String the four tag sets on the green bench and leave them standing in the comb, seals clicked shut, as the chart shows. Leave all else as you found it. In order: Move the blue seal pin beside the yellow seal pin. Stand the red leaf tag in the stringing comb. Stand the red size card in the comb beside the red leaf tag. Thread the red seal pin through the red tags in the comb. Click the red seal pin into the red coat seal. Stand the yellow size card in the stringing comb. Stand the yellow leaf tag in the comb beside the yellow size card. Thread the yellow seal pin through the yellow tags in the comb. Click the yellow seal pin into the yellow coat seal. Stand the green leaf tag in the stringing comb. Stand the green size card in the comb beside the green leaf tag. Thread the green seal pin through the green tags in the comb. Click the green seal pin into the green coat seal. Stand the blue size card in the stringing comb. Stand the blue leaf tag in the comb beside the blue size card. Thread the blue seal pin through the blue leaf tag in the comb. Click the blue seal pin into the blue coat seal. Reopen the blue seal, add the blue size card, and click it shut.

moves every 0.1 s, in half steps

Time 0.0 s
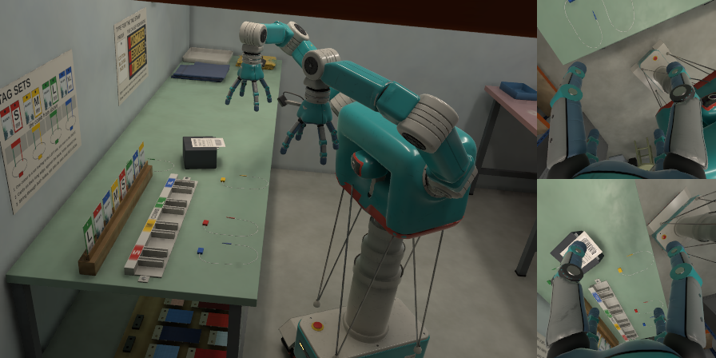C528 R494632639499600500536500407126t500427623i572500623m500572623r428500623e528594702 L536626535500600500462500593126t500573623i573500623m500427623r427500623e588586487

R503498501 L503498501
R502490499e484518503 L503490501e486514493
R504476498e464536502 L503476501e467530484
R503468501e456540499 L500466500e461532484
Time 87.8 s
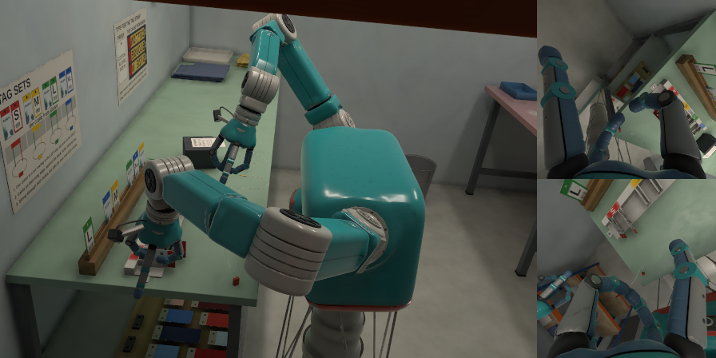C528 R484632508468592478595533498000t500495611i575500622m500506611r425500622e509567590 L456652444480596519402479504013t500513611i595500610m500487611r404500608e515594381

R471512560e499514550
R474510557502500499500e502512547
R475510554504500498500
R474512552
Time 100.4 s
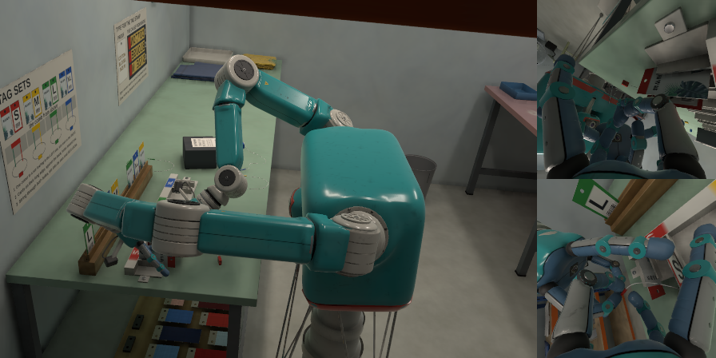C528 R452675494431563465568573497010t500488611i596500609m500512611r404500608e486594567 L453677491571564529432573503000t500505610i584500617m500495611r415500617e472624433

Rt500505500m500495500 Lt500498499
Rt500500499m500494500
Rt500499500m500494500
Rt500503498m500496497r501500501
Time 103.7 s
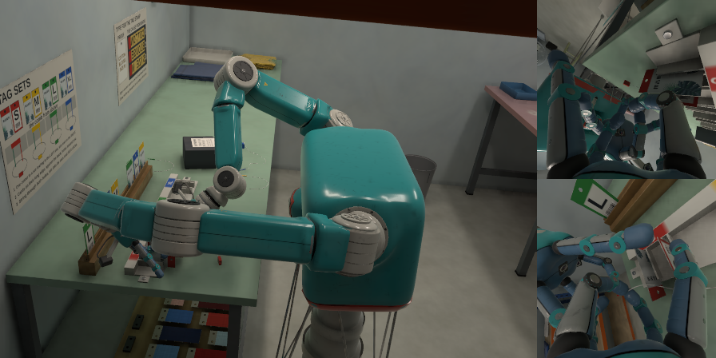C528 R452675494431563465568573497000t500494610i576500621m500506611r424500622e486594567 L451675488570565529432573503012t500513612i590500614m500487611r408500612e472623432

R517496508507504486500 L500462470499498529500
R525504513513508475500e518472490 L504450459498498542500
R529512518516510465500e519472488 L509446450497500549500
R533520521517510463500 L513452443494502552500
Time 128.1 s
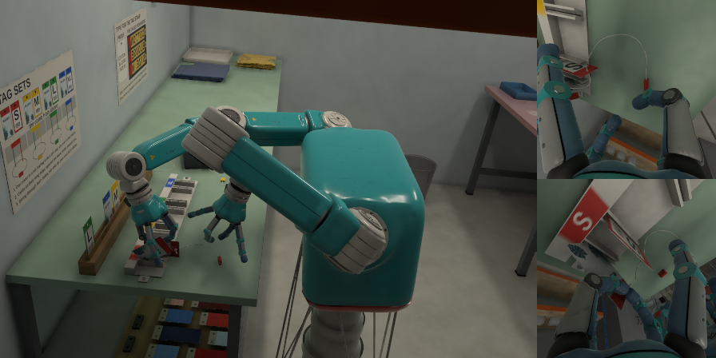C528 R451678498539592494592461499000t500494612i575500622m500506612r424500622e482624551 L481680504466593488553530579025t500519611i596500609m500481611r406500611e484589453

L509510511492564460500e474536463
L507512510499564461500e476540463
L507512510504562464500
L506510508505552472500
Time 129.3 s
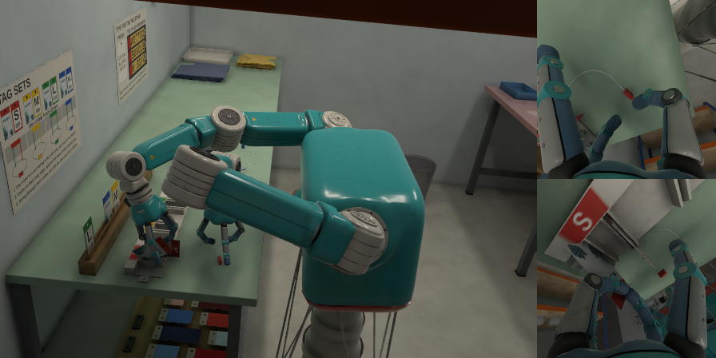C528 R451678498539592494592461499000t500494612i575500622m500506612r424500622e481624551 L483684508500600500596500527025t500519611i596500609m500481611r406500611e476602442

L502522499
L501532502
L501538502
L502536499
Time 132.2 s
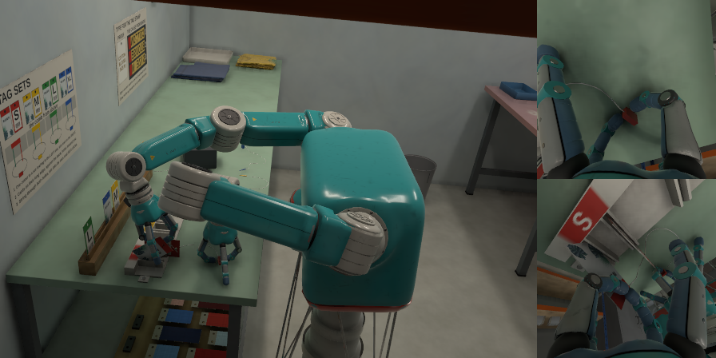C528 R451678498539592494592461499000t500494612i575500622m500506612r424500622e481624551 L483699508500600500596500527017t500515611i596500609m500484611r405500609e474611445

Lt500496500m500505500
Lt500496500
Lt500496500m500505500
Lt500496500m500505500
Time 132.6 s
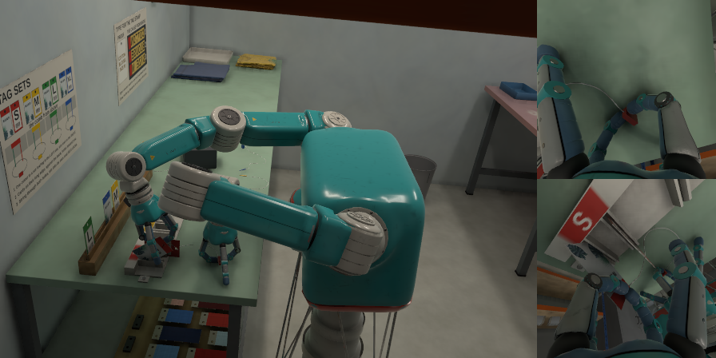C528 R451678498539592494592461499000t500494612i575500622m500506612r424500622e482624551 L483699508500600500596500527006t500510611i596500609m500490611r404500608e474611445

Lt500496500
Lt500499499m500501499
Lt500498497i497500502m500505496r503500503
Lt500496495i495500504m500508493r505500504
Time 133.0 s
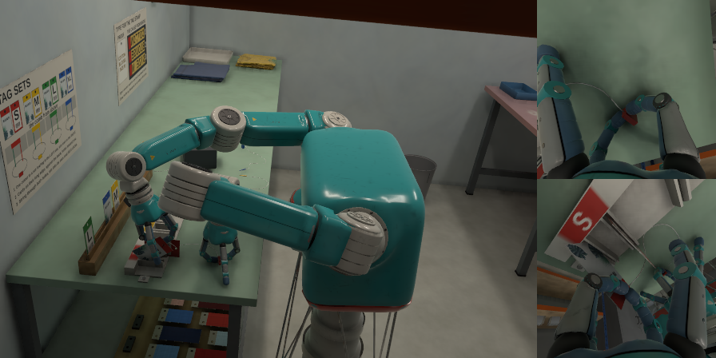C528 R451678498539592494592461499000t500494612i575500622m500506612r424500622e481624551 L483699508500600500596500527004t500509611i595500609m500491611r404500609e474611445

Li495500504r505500504
Lt500495497i495500504m500507495r505500504
L501494502i495500504r505500504
L500484500i495500504r505500504
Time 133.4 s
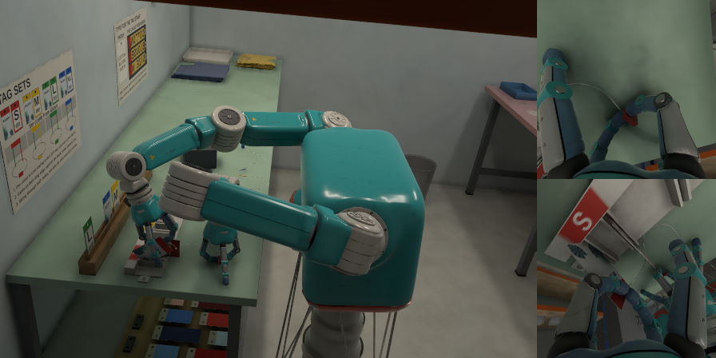C528 R451678498539592494592461499000t500494612i575500622m500506612r424500622e481624551 L483698508500600500596500527003t500508610i591500613m500492610r408500613e474611445

L501474497501496502500i495500504r505500504
L503466492497482508500i494500504r506500504
L505464485492464517500
L504468479491448525500i494500504
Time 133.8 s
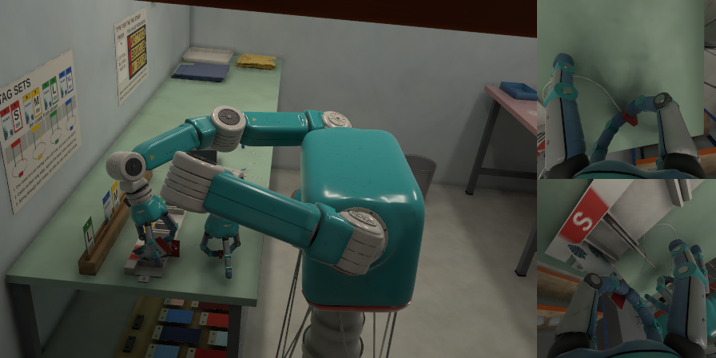C528 R451678498539592494592461499000t500494612i575500622m500506612r424500622e482624551 L483692506494600497591507540003t500508610i585500617m500492610r415500617e476605445

L504474474494436531500i494500503r504500502
L504478472498432536500
L501478471503432538500r504500502e527452532
L498476475508432540500i497500501r504500502e526456530
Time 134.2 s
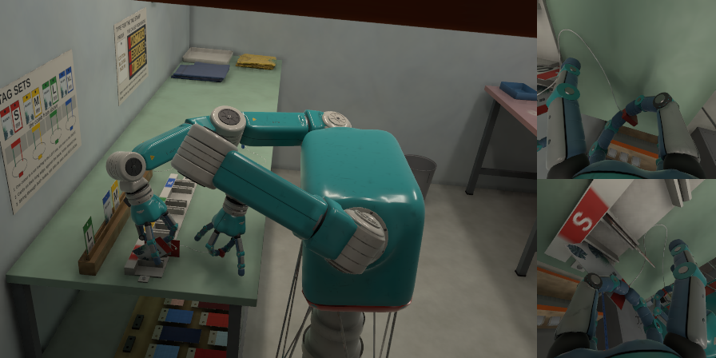C528 R451678498539592494592461499000t500494612i575500622m500506612r424500622e482624551 L483687500472595487556527578003t500508610i579500620m500492610r419500619e481594451

L496476476513434542500i496500502r504500502
L489478474521436543500
L484478477525438544500
L477480477531442543500r502500501
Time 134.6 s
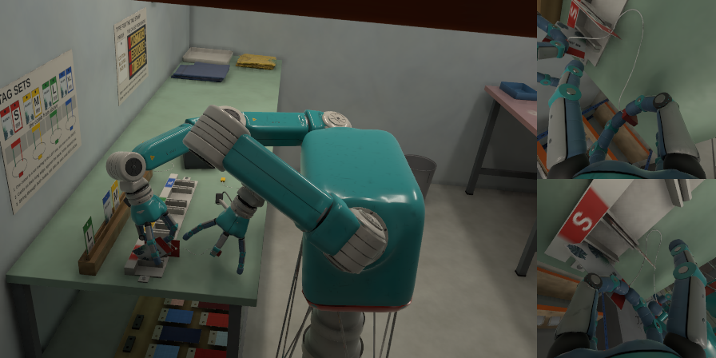C528 R451678498539592494592461499000t500494612i575500622m500506612r424500622e482624551 L480683495453586481510526596003t500508610i576500622m500492610r423500621e485589455

L472482475537446545500
L468484475541448546500
L462486477545452544500
L459490480551456544500
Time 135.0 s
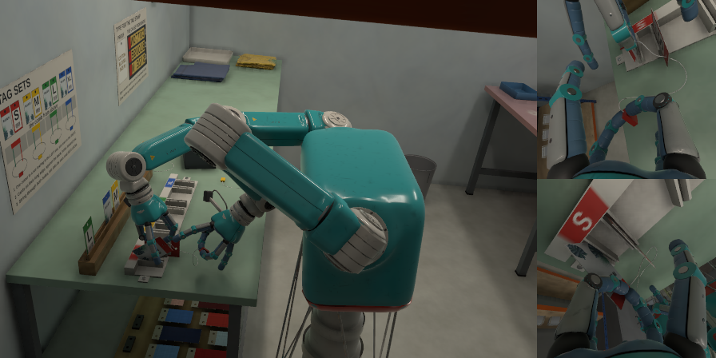C528 R451678498539592494592461499000t500494612i575500622m500506612r424500622e482624551 L472679489432571481463488592003t500508610i575500622m500492610r424500622e485589455

Rt500507494m500491493 L459494480553460543500
L460498482557466541500
L460502487562470539500e475542482
L461504490566474537500e474548479
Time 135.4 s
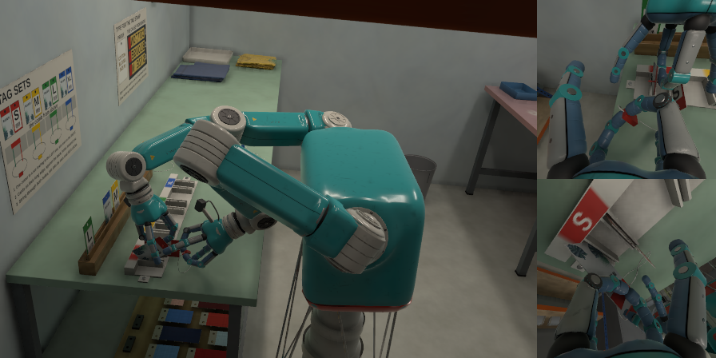C528 R451678498539592494592461499000t500494612i575500622m500506612r424500622e482624551 L463678485418555487452446569003t500508610i575500622m500492610r424500622e480596451

L463506494567478535500e472558475
L465508500567484530500e475558472
L465510504563488526500e479558470
L471508508546492517500e486542482
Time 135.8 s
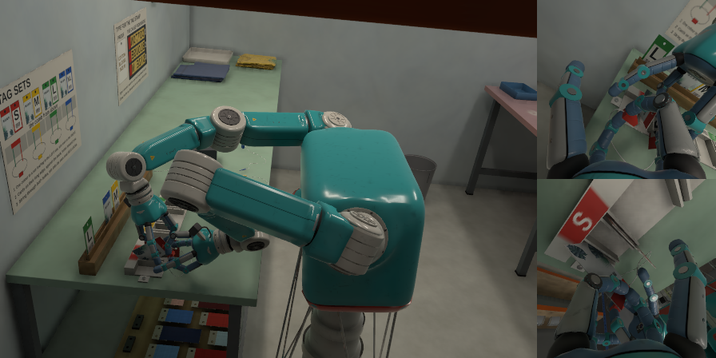C528 R451679498539592494592461499000t500494612i575500622m500506612r424500622e481624551 L453680485407536498464409519003t500508610i575500622m500492610r424500622e474609445

L478506509531496511500
L490502507515498505500
hold
L503496501500500500500
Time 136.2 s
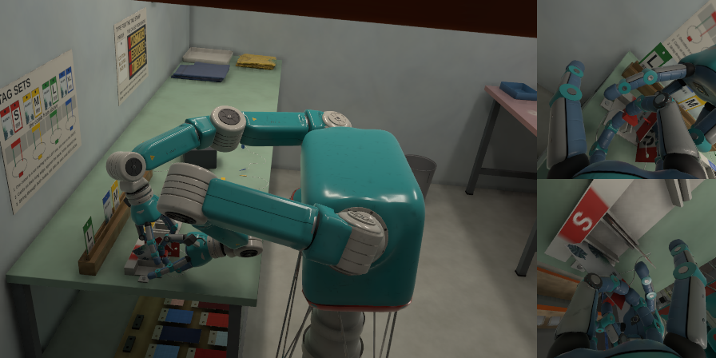C528 R451678498539592494592461499000t500494612i575500622m500506612r424500622e482624551 L450682486405532501468405505003t500508610i575500622m500492610r424500622e473612444

L503496501
hold
hold
R504496498
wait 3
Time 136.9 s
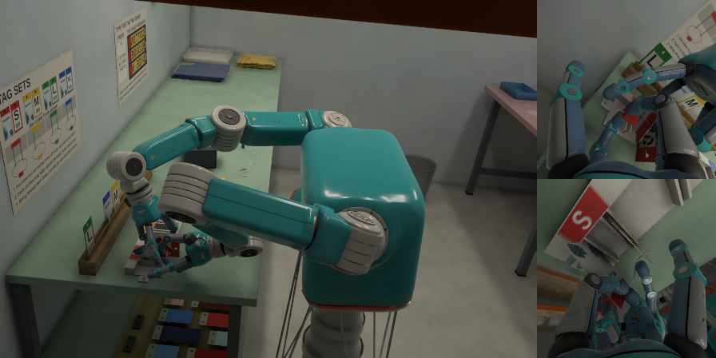C528 R451678498539592494592461499000t500494612i575500622m500506612r424500622e482623551 L450681486405532501468405505003t500508610i575500622m500492610r424500622e473612444

Rt500511490i503500499m500485487r498500499 L498496501500500506500t500491494i503500498m500513490r498500499
Rt500516485m500478478r497500499 L496494502502500510500t500486488m500520481
Rt500517482i502500500m500476474r499500500 L496494502502502510500t500485486i502500499m500523478r499500499
Rt500518482i499500500m500475474 L496494500500502511500t500485486r501500500
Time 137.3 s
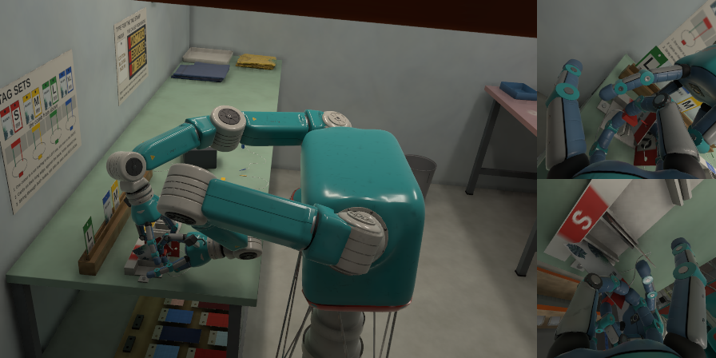C528 R451678498539592494592461499000t500494612i578500621m500506612r422500621e482623551 L449681487404527501473404505002t500507610i577500621m500492610r423500621e473614445

Ri498500501r502500501 L496494500500500511500i499500501
L496494502500500511500i498500501m500523477
Rm500475473
hold
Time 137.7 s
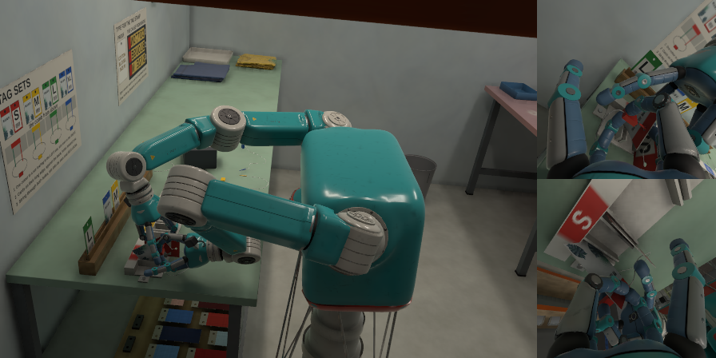C528 R451678498539592494592461499000t500495612i576500622m500506612r424500622e482623551 L448680487402520502480402505002t500508610i576500622m500492610r424500621e473615447

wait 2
R504496498
R503496497 L503494501
L502494504
L502496506
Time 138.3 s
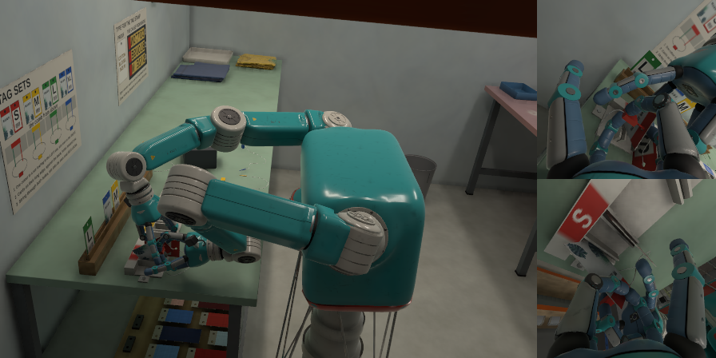C528 R451678497539592494592461499000t500495612i576500622m500506612r424500622e482623551 L448680487402520502480402505002t500508610i576500622m500492610r424500621e473615447

L502498506
L502498506
L503498507e503494516
L503498507e503492518
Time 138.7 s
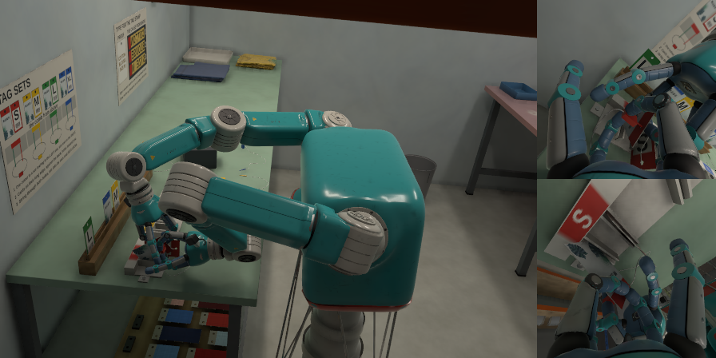C528 R451678497539592495592461499000t500495612i576500622m500506613r424500622e482623551 L448680489402520502480402505002t500507610i576500622m500492610r424500621e473615449

L501498508e505488522
Le505490517
R502496495 L502496504
hold
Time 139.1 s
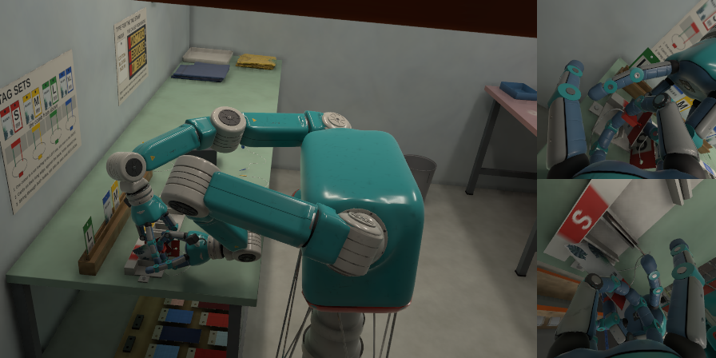C528 R451678497539592495592461499000t500495612i576500622m500506613r424500622e482624551 L448680489402520502480402505002t500508610i576500622m500492610r424500621e474613452

L502496504
hold
hold
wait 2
Re500508500
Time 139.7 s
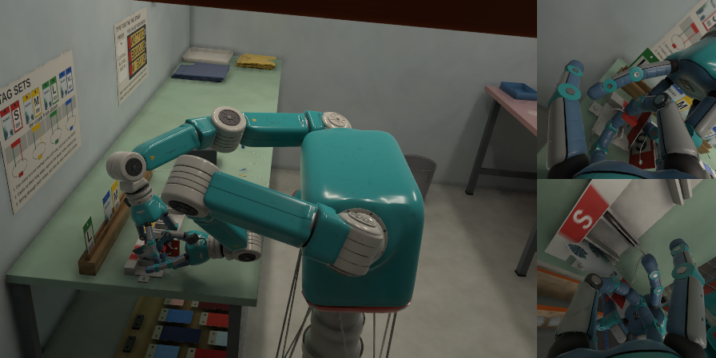C528 R451678497539592495592461499000t500495612i576500622m500506613r424500622e482624551 L448680489402520502480402505002t500508610i576500622m500492610r424500621e474613452

Re498516501
R504498498e496518502
Re498518501
R503498497 L502498504
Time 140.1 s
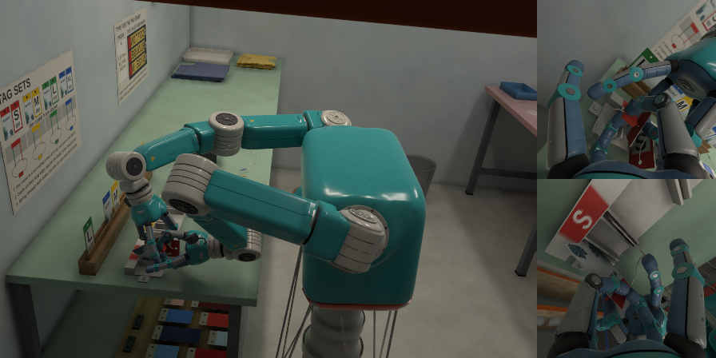C528 R451678497539592494592461499000t500495612i576500622m500506613r424500622e481627552 L448680489402520502480402505002t500508610i576500622m500492610r424500621e474612452

R504498494 L502498506
R503498492
R502496490 L501498508
R504496490 L502496510
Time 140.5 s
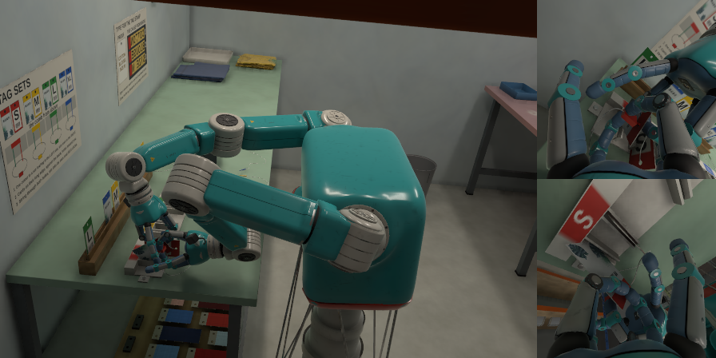C528 R451678497539592495592461499000t500495612i576500622m500506613r424500622e482628551 L448680490402520501480402505002t500508610i576500622m500492610r424500621e474613452

R504496490 L505496511
L505496511
L504498514
hold
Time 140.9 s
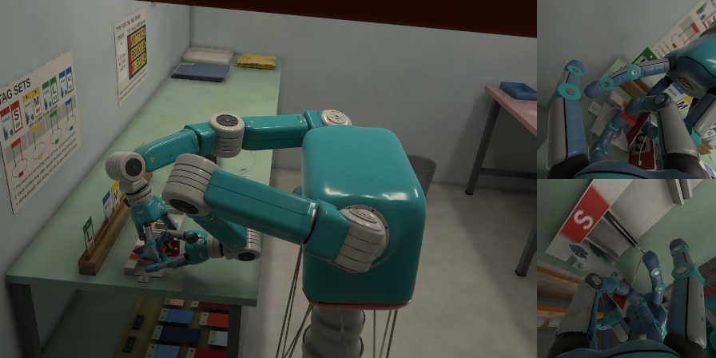C528 R451678497539592495592461499000t500495612i576500622m500506613r424500622e482628550 L448680490402520501480402505002t500508610i576500622m500492611r424500621e474613453

hold
R505496487
Rt500516483i499500500m500474472r501500500
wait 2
L505496513
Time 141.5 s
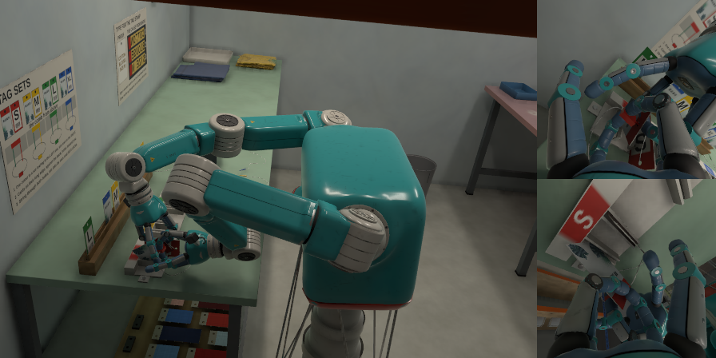C528 R451678497539592495592461499000t500495612i575500622m500506613r425500622e482628550 L448680490402520501480402505002t500508610i576500622m500492611r424500621e474613453

R505496487
hold
R505496485
L505496513
hold
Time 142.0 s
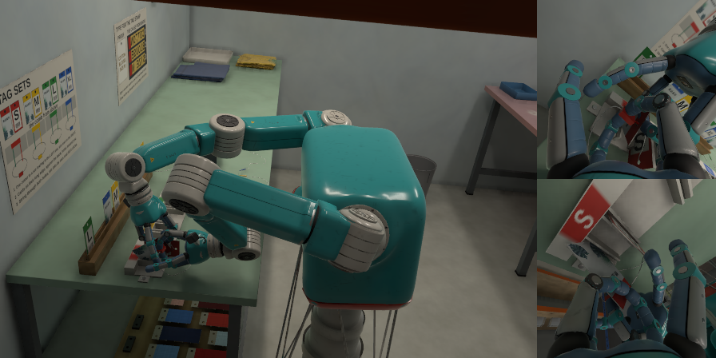C528 R451678497539592495592461499000t500495612i575500622m500506613r425500622e482628550 L448680490402520501480402505002t500507610i576500622m500492611r424500621e474613453

hold
R505496487 L505496513
L506498515
hold
L505496513
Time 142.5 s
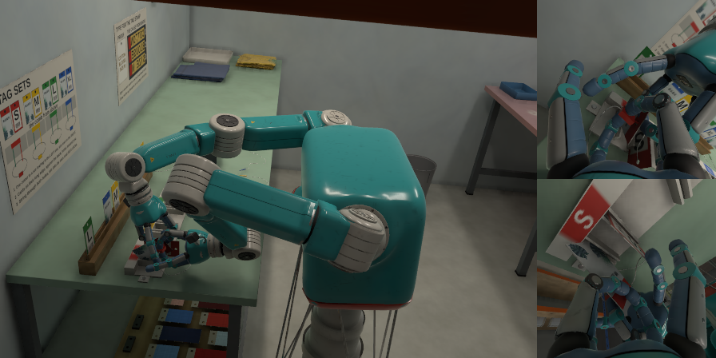C528 R451678497539592495592461498000t500495611i575500622m500506613r425500622e482628550 L448680491402520501480402505002t500507610i576500622m500492611r424500621e474613453

hold
hold
L505496513
hold
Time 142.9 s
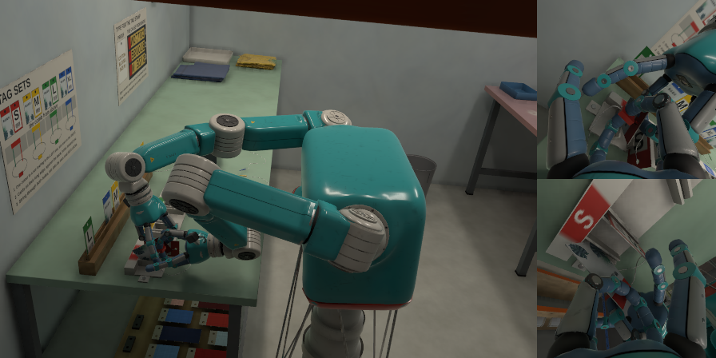C528 R451678497539592495592461498000t500495611i575500622m500506613r425500622e482628550 L448680491402520501480402505002t500507610i576500622m500492611r424500621e474613453

L506496515
hold
hold
hold
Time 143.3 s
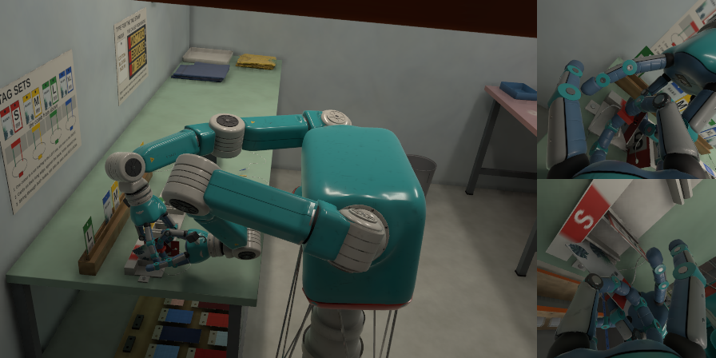C528 R451678497539592495592461498000t500495611i575500622m500506613r425500622e482628550 L448680491402520501480402505002t500507610i576500622m500492611r424500621e474613453

hold
L505498513
L506498515
hold
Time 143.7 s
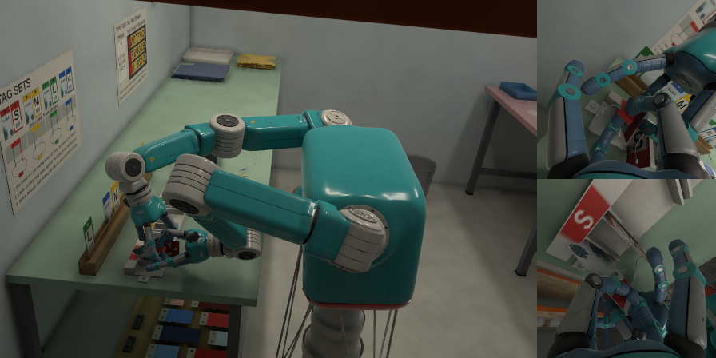C528 R451678497539592495592461498000t500495611i575500622m500507613r425500622e482628550 L448680491402520501480402505002t500507610i576500622m500492611r424500621e474613454

hold
hold
hold
hold
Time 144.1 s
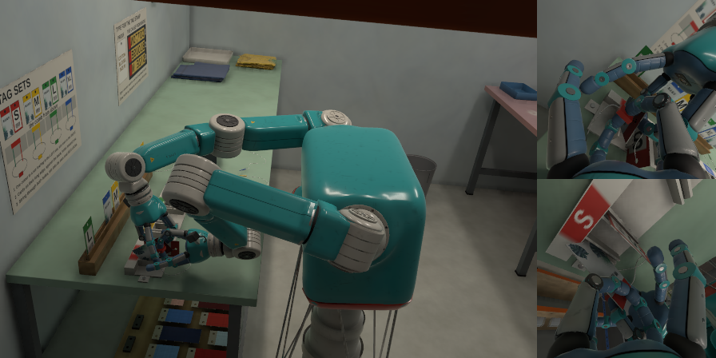C528 R451678497539592495592461498000t500495611i575500622m500507613r425500622e482628550 L448680491402520501480402505002t500507610i576500622m500492611r424500621e474613454

hold
hold
hold
Rt500514486
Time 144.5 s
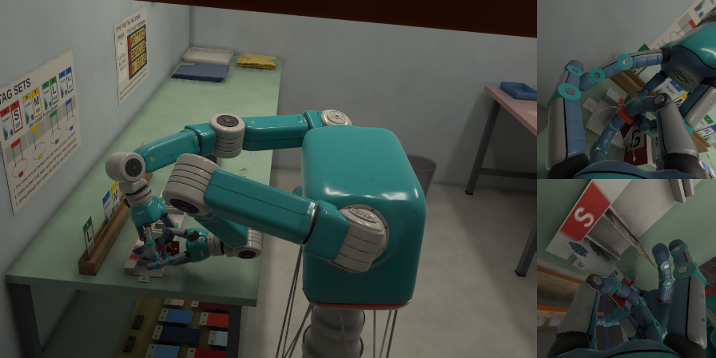C528 R451678496539592495592461499000t500497610i575500622m500505612r425500622e482628549 L448680492402520502480402505001t500507610i576500622m500492610r424500621e474613454

R504498490500498500500m500476475
hold
hold
hold
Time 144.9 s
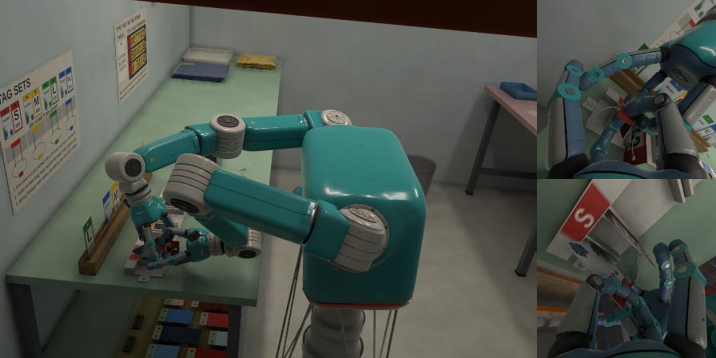C528 R451678496539592495592461498000t500497610i575500622m500504611r426500622e482628549 L448680493402520502480402505000t500507609i576500622m500493610r424500621e474613454

hold
hold
hold
hold
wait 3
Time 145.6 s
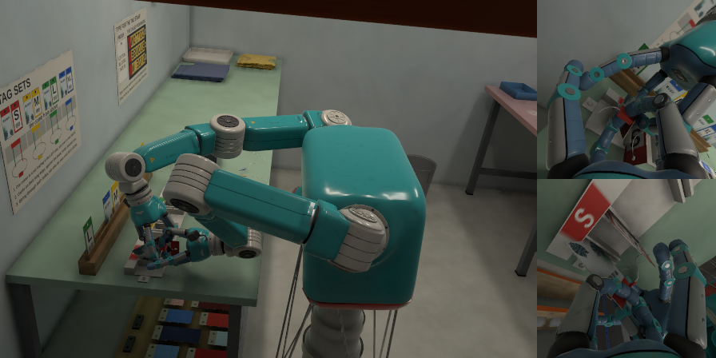C528 R451678496539592495592461498000t500497610i575500622m500504611r426500622e482628549 L448680493402520502480402505000t500507609i576500622m500493610r424500621e474613454

hold
hold
hold
R506498498t500512489m500479480
R506498504t500510492m500482484
